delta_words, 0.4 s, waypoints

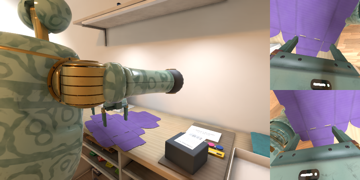R -104 313 686, 0 100 0, 82 0 57, 110. L -208 313 842, 0 100 0, -81 0 -58, 109. Base. Camera 394, 0 21 98, 100 1 0

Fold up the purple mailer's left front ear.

R left 4 down 38 away 1 cw 1 close 76 L left 6 down 38 near 2 tipaway 1 cw 1 close 74
